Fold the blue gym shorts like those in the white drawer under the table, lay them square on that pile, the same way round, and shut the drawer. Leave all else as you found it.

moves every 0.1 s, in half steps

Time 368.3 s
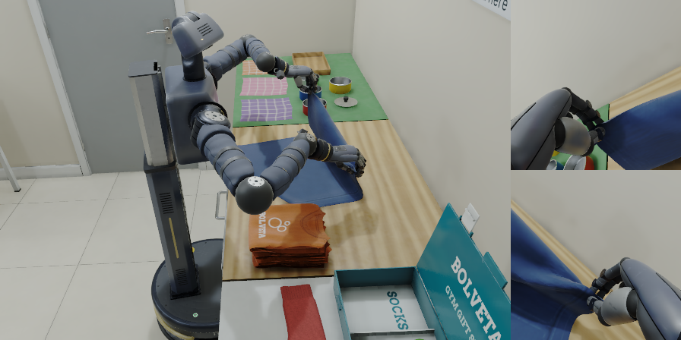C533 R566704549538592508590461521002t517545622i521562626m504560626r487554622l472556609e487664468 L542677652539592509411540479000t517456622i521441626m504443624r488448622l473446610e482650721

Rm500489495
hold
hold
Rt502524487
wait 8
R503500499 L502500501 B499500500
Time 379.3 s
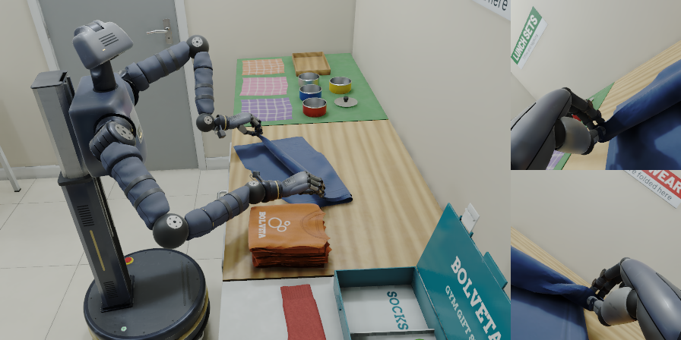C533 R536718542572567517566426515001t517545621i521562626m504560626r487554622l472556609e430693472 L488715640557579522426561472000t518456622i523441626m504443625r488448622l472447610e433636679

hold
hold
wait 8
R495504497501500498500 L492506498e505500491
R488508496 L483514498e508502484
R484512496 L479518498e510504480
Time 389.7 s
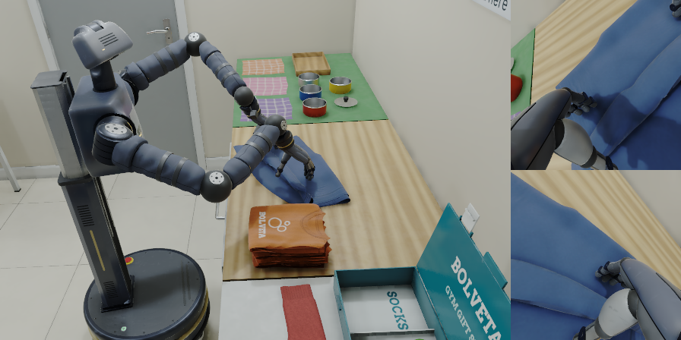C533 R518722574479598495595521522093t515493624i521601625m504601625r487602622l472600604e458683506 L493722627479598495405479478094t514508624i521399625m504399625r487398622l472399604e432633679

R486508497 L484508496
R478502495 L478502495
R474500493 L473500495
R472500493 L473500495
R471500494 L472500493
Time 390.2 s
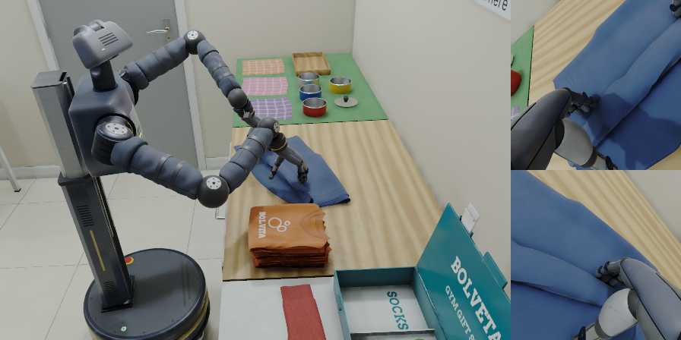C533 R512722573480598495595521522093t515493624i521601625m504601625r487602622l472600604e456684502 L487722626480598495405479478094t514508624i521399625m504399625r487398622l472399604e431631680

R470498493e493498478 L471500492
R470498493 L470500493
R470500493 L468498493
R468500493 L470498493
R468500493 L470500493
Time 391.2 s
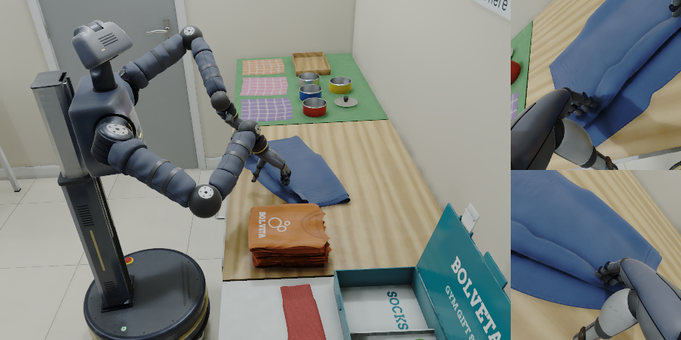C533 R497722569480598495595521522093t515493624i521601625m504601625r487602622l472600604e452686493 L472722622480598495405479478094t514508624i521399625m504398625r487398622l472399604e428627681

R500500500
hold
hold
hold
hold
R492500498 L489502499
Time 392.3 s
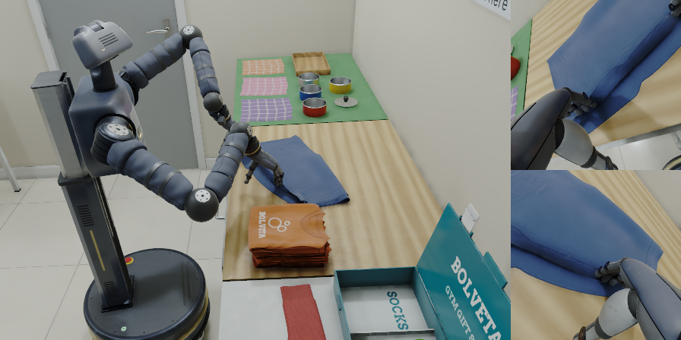C533 R490722567480598495595521522093t515493624i521601625m504601625r487602622l472600604e449686490 L464723620480598496405479478094t514508624i521399625m504398625r487398622l472399604e427627682

R471500494 L470500493m500501500
R471498494 L468500493r500501500
R472498493 L470500493
R472500493 L471500492
R471500494 L471500492
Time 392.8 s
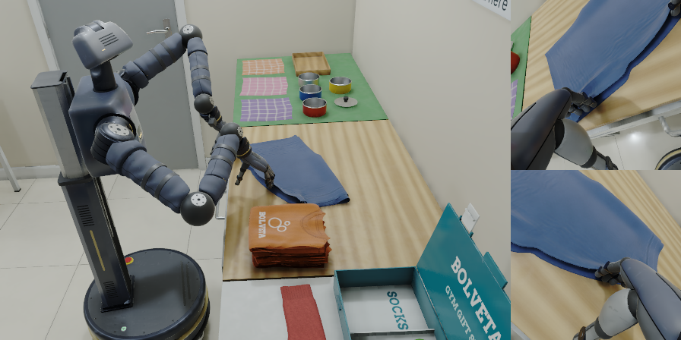C533 R482722566480598495595521522093t515493624i521601625m504601625r487602622l472600604e447687486 L456723618480598495405479478094t514508624i521399625m504399625r487399622l472399604e427626682

R471500494 L470500493
R474500493 L471500494e500492496
R476500494 L474500493
R479500494 L479500494
R484500496 L482500495
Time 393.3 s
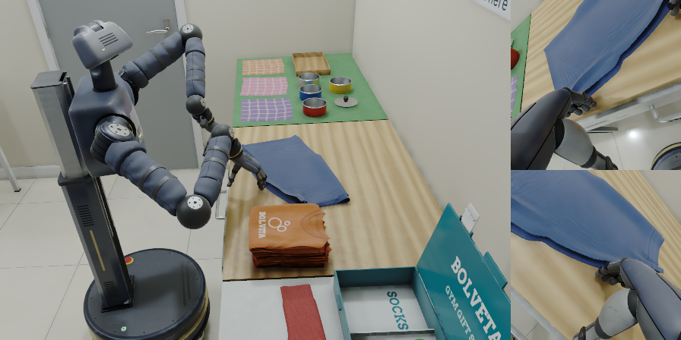C533 R476722564480598495595521522093t515493624i521601625m504601625r487602622l472600604e445687484 L449723617480598495405479478094t514508624i521399625m504399625r487399622l472399604e427625681

R492500498 L489500499
hold
L500500500
R500500500
R499496502 L500496500t501499500r500501500
R497486501502500496500e502490496 L500484500501500498500t501495501i500503500m500502500l500501500
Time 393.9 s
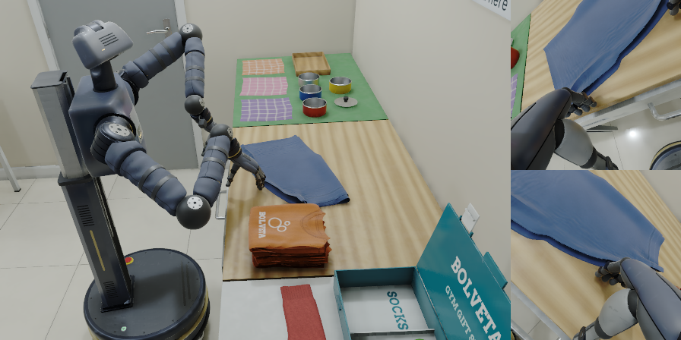C533 R475722564480598495595521522093t515493624i521601625m504601625r487602622l472600604e445687483 L448722617480598495405479478093t515507624i521399625m504399625r487399622l472399604e427625681

R498474499501500494500e505482496 L500470500500500496500t500497500m500504500r500503500l501500500
R498460499503500490500 L503452499501502494500t500494501i500503500m500502500r500504500l500503501
R497450501504500488500t500499500i500501500m500501500r500501500l500501499 L506436501501502494500t500484501i500508501m500505500r500505500l500504502
R498448499503498486500 L510428503501500494500t500499500i500501500m500501500l500501501
R500450500503496486500t500498500i500501500m500502500r500501500l500502499 L514424503502498492500t500493500i500505500m500504500r500503500l500503502e462454508
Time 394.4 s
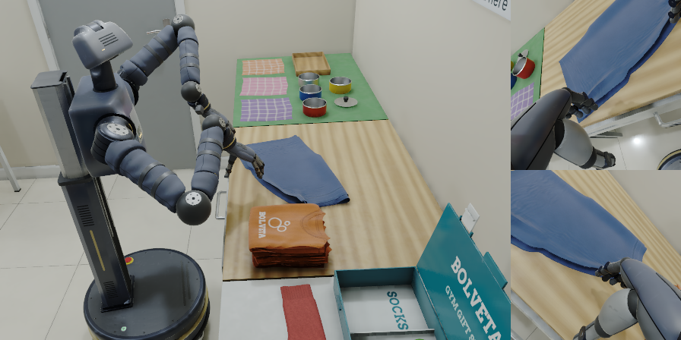C533 R475710564491600498597510523095t515492624i521602625m504602625r487602622l472599605e446682482 L450706617485599496404485478077t515497626i521406626m504404625r487405621l472402606e421617683

R504452500505496487500i500501500m500501500r500501500 L520422506502498492500t500505498i500500499l501500500e461456507
R510456498505496487500i500501500m500501500r500502500 L526424511503498495500t500498500i500501500r500503500l500504502e461466511
R513458500503496486500m500501500l500502499 L531426514503498495500t500487500i500508501m500506500e463474515
R517460502503496486500t500499500i500501500m500502500 L536426518501498494500t500499500i500502500m500501500r500503500l500504502e466480514
R521462502505496487500r500501500 L541428521501498494500t500493500i500505500m500502500
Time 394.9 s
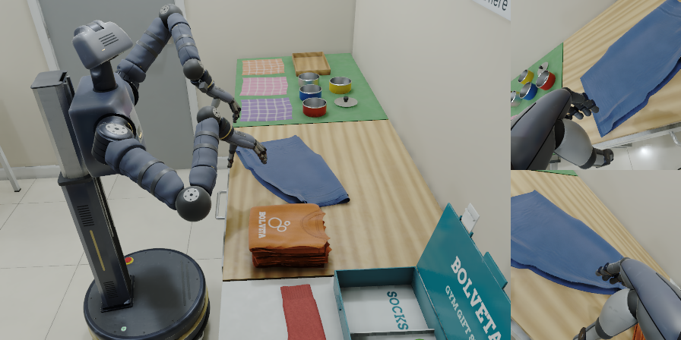C533 R479698564504600501596496527096t515490624i521604625m504604625r487604622l472603603e446678481 L459685621492600498403492476065t515491625i521412626m504409625r487409621l472407608e410608686

R526466502505496487500t500498499i500501499m500502500r500502500l500501499 L546432524501498494500t500505499i500497499r500503500l500502501
R530472499505496487500r500501500 L552434526502498492500t500497499i500501500m500503500
R533476501505496487500t500498499i500502499r500501500l500502499 L555436528502498492500t500504499m500503500r500503500l500502501
R533482501504496488500 L554440530503498495500t500498500i500503500m500501500
R530488502503496490500m500501500r500501500 L551450528503498495500t500503500i500501500m500502500l500502500e494494499
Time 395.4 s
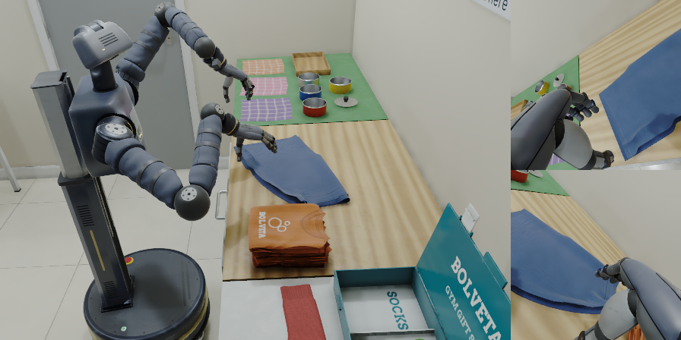C533 R488691565516599505594484531096t515488623i521601626m504605625r487606622l472604603e446676479 L473668628497600499404497474063t515491625i521414626m504412625r487412621l472410609e406606689

R524494501503498490500 L543462522l500501500e496494498
R518496500502498492500 L530474516502500496500
L516488508
R502500501
L500500500
hold
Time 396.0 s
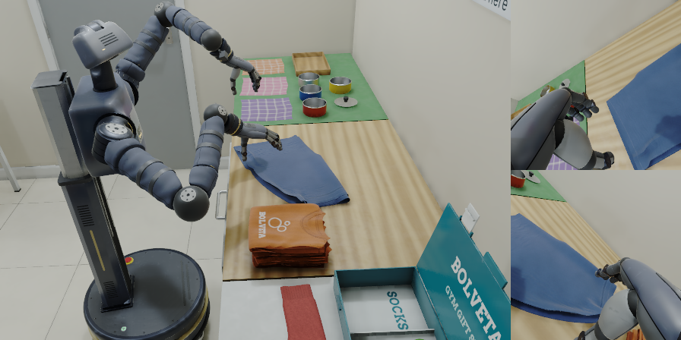C533 R491691565520598507593479532096t515488623i521601626m504606625r487607622l472604602e445676479 L479663631500600500404500474065t515493624i521413626m504413625r487412621l472411609e406606689

hold
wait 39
B497500503
B487500513
L497498501 B472499528
L489494503 B459498543
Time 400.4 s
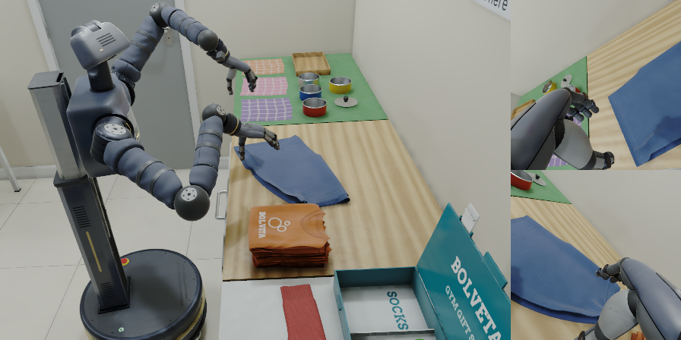C533 R488692569519598508591480535096t515488623i521602625m504606625r487607622l472604602e443676481 L473664635499600500405499470065t515493624i521413626m504413625r487412621l472411609e396606689

R487492503 L485494503499498497500 B449498552
L490496502 B444497556
R500500500 L498500499500500500500 B444497557
R503502499 B450497551
B459498540
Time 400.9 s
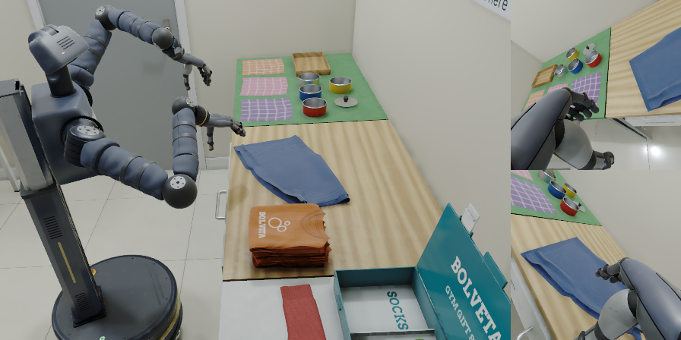C533 R458690589518598511582479554096t515488623i521602625m504606625r487607622l472604602e435676494 L429663650500600500413500450065t515493624i521413626m504413625r487412621l472411609e344606688

L505500498 B472499527
R505502498 B487500511
R508504497 L510504498 B493500496
B488500481
B477500465
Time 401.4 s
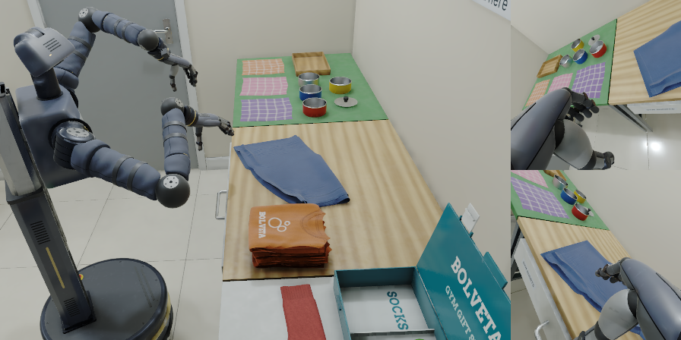C533 R450691588517598511581480556096t515488623i521602625m504606625r487607622l472604602e428676492 L420664649499600499415499448065t515493624i521413626m504413625r487412621l472411609e333606683

R490494493 L490492493 B467501450
R489494490 L489492490501502498500 B459502438
B454503431
R501500498500502500500 B453503429
B454503431
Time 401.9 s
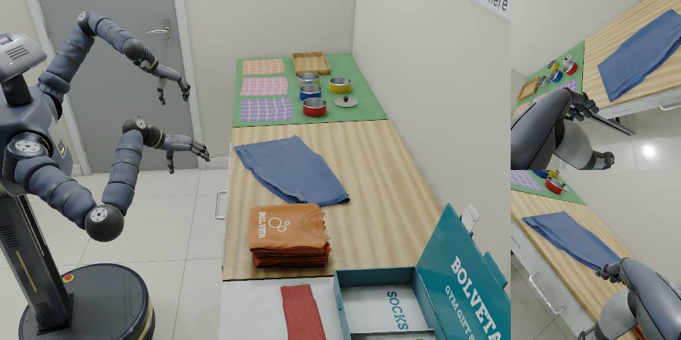C533 R429691548519598507591479535096t515488623i521602625m504606625r487607622l472604602e387676460 L414663614500600500405500469065t515493624i521413626m504413625r487412621l472411609e338606668

L499500502 B457503437
B463502446
R501500503 B471501459
L504502505 B481501473
R505504507 L505504507 B492501487
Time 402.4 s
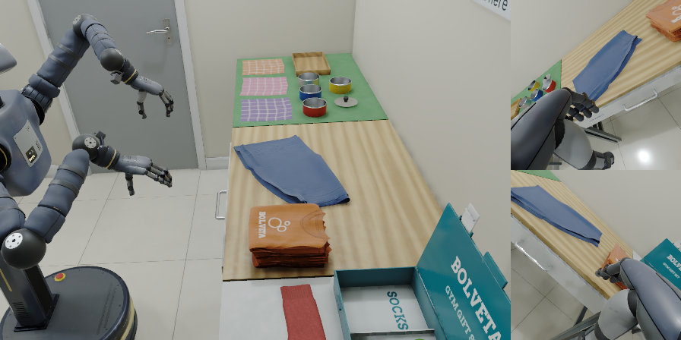C533 R406690520521598504596479518096t515488623i521602625m504606625r487607622l472604602e349676442 L403663588500600500401500487065t515493624i521413626m504413625r487412621l472411609e339606655

R506502505 L505504507
hold
R502500501500498500500 L502500501
hold
hold
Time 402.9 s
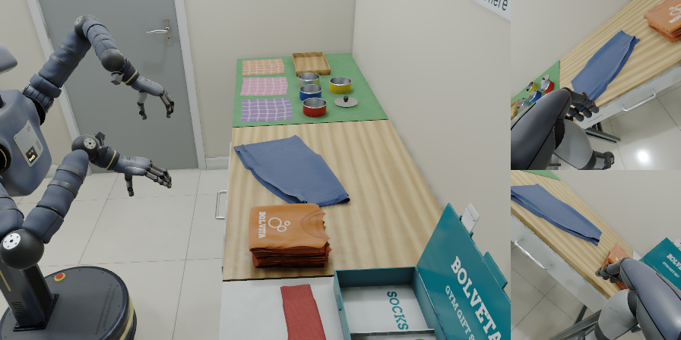C533 R406691521521598504596479518096t515488623i521602625m504606625r487607622l472604602e348676442 L404663588500600500401500488065t515493624i521413626m504413625r487412621l472411609e339606656

L500500500500498500500
hold
hold
hold
B500500500
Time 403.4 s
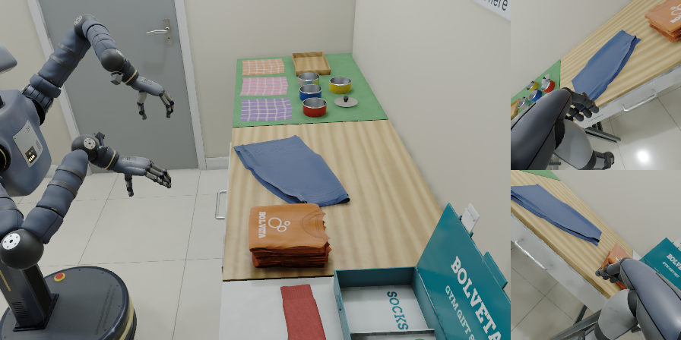C533 R406691521521598504596479518096t515488623i521603625m504606625r487607622l472604602e348676442 L404663588500600500401500487065t515493624i521413626m504413625r487412621l472411609e339606655

hold
hold
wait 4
R500510500e500510500 L500510500e500510500
R500526500e500526500 L500526500e500526500
R500540500e500540500 L500540500e500540500
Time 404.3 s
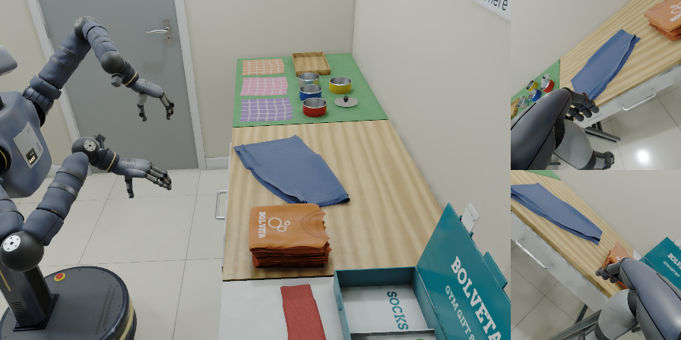C533 R406693521521598504596479518096t515488623i521603625m504606625r487607622l472604602e348679442 L404666588500600500401500487065t515493624i521413626m504413625r487412621l472411609e339608655

R500550500e498546499 L500550500e502546501
R500552500e496548498 L500552500e502546501
R500546500e498544499 L500546500e502544501
R500540500e500540500 L500540500e500540500
R500534500e502538501 L500534500e498538499
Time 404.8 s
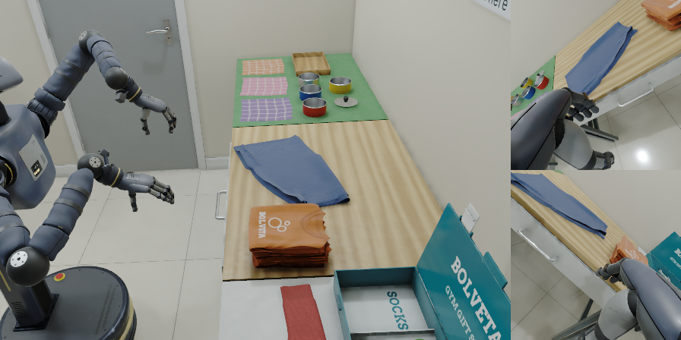C533 R406707520521598504596479518096t515488623i521603625m504606625r487607622l472604602e348691442 L404679588500600500401500487065t515493624i521413626m504413625r487412621l472411609e340621655

R500522500e504530502 L500522500e496532500
hold
hold
hold
hold
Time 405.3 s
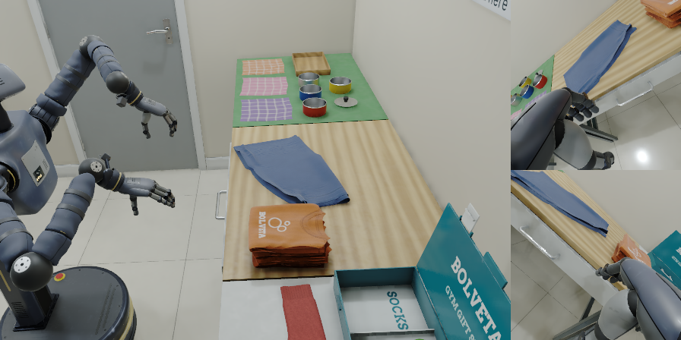C533 R406709520521598504596479518096t515488623i521603625m504606625r487607622l472604602e348695442 L404682588500600500401500487065t515493624i521413626m504413625r487412621l472411609e339624655

hold
hold
hold
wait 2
Rt500501501
Rt512504502i500506498m500503500
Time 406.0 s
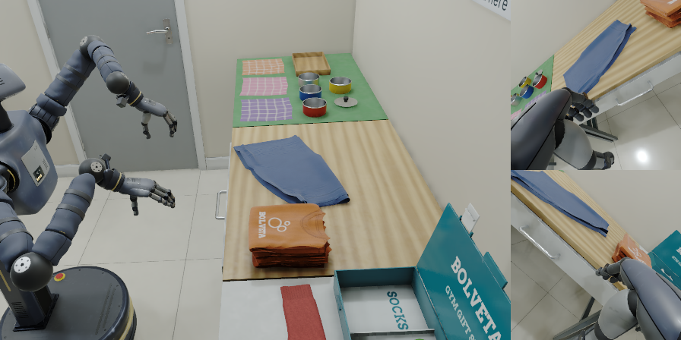C533 R406709520521598504596479518096t516488623i521604625m504606625r487607622l472604602e348695442 L404682588500600500401500487065t515493624i521413626m504413625r487412621l472411609e339624655

Rt544534499i502517492m500514497r500506498l499501499
Rt559565482i504531481m500526492r498516493l497504498
Rt541586462i505531477m501534484r496530483l492511492
Rt496584454i504523480m501531481l489519483
Rm501518487r497519485l492513488
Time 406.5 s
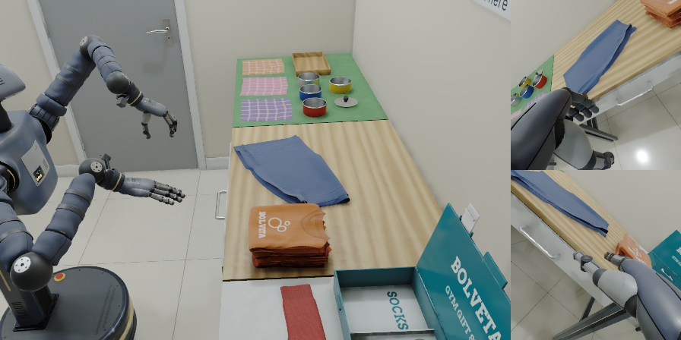C533 R406709520521598504596479518039t571590583i526638603m504649607r484637605l463618591e348695442 L404682588500600500401500487065t515493624i521413626m504413625r487412621l472411609e339624655

Rt482524485m500508493r498510490l496507492
Rt492506496i500499500m500499500r499505494
Rt500499501i498476511m500482511r501494505l500497502
Rt502497503i497453509m500456516r503469516l502484509
Rt505495504i497449497m500450507r504449512l505465509
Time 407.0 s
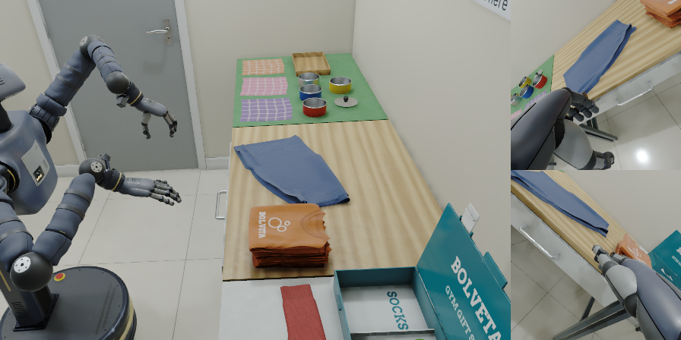C533 R406709520521598504596479518000t560600577i524601614m505618619r484622612l463609598e348695442 L404682588500600500401500487065t515493624i521413626m504413625r487412621l472411609e339624655

Rt506495502i499470492m500459497r503449501l506457499
Rm500478495r502467492l504469492
Rt502498501i500496498m500490497
Rm500494497l501495497
R499500502
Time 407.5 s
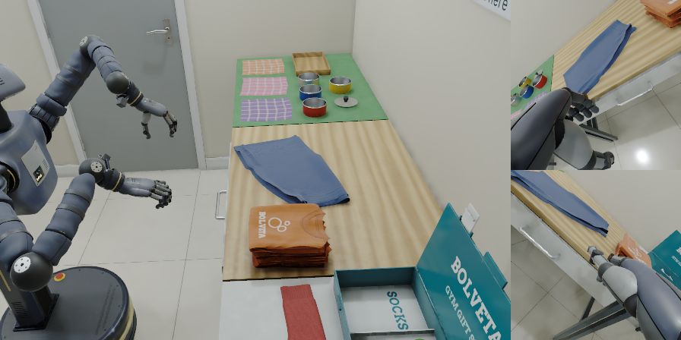C533 R406709520521598504596479518000t564596580i523580605m505585612r487579606l468569591e348695442 L404682588500600500401500487065t515493624i521413626m504413625r487412621l472411609e339624655

R502508514500500496500
R505518530503498490500
R510530546504496484500
R515538559506496480500
R517542563506496480500
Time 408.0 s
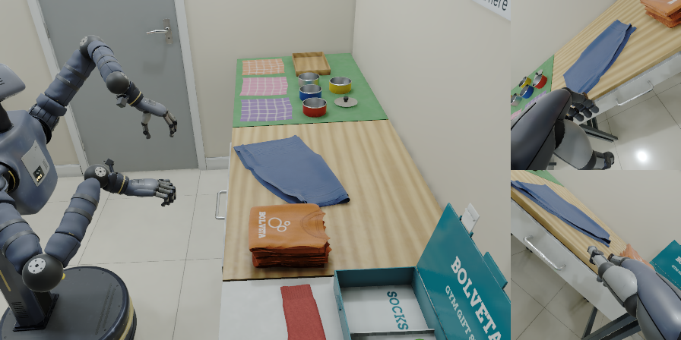C533 R410716532532594508592467519000t564596580i523580605m505584611r487578606l469568591e351702447 L404682588500600500401500487065t515493624i521413626m504413625r487412621l472411609e339624655

R521542560506496479500
R522540558505496478500
R524540558505496478500
R528540555506496479500e504540536
R529540553506496479500e502536535
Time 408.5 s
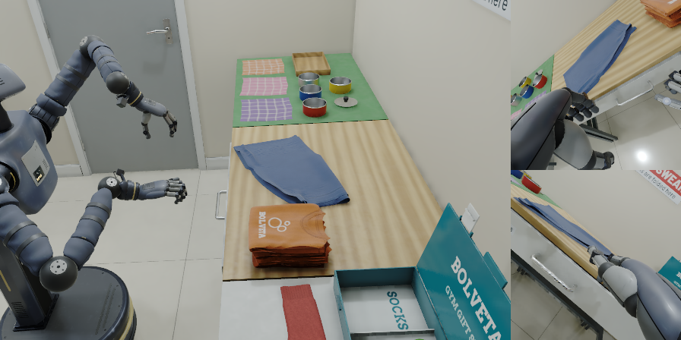C533 R417727548550585514583448521000t564596580i523580605m505584611r487578606l469568591e353714458 L404682588500600500401500487065t515493624i521413626m504413625r487412621l472411609e339625655

R530538551505496478500
R533540550505496478500
R533540549506496479500
R534538547506496479500
R537536546507496477500
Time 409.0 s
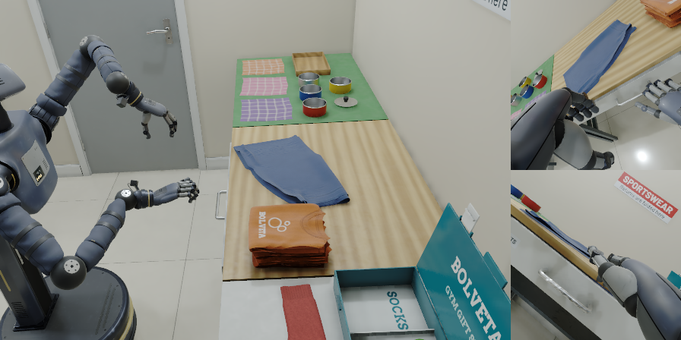C533 R427737562566573520570431521000t564596580i523580605m505584611r487578606l469568591e353725469 L404682588500600500401500487065t515493624i521413626m504413625r487412621l472411609e339624655

R539538547509496473500e492536546
R542538549510496471500
R547534549509494469500
R549536545509494469500
R552538538511496470500e503516569
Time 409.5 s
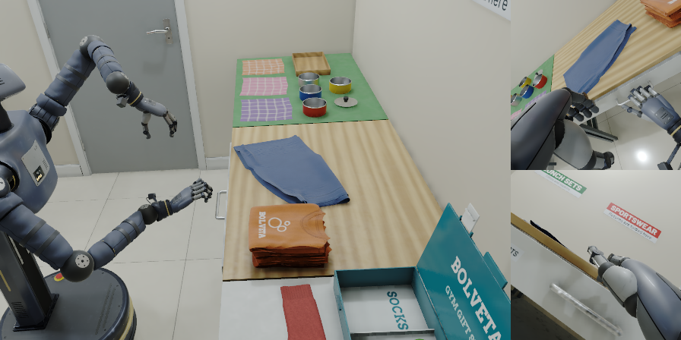C533 R441747575581550529548414517000t564596580i523580605m505584611r487578606l469568591e351735485 L404682588500600500401500487065t515493624i521413626m504413625r487412621l472411609e339624655

R553540527509496473500
R553538516507496477500
R543534504505498487500
R531524500
R517512497
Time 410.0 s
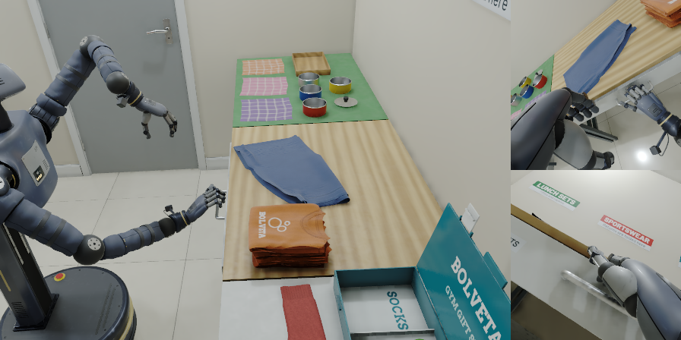C533 R452756578587537533535407514000t564596580i523580605m505584611r487578606l469568591e355733500 L404682588500600500401500487065t515493624i521413626m504413625r487412621l472411609e339624655

hold
R501500498500500500500
hold
hold
hold
R500504500
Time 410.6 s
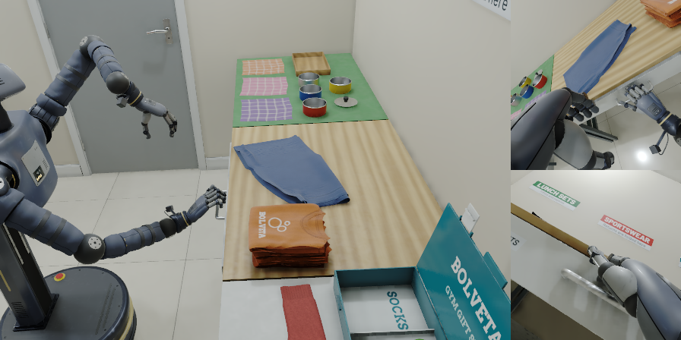C533 R453756578587537533535407514000t564596580i523580605m505584611r487578606l469568591e355733501 L404682588500600500401500487065t515493624i521413626m504413625r487412621l472411609e339624655

R500508500
R500510500
R498512499
R498512499
R500512500
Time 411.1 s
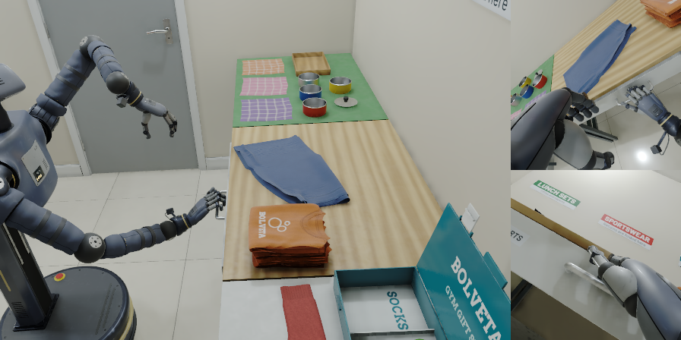C533 R453759578587537533535407514000t564596580i523580605m505584611r487578606l469568591e355733502 L404682588500600500401500487065t515493624i521413626m504413625r487412621l472411609e339624655

R499510502502500501500
R500510500
R501512498
R500512500
R500510500
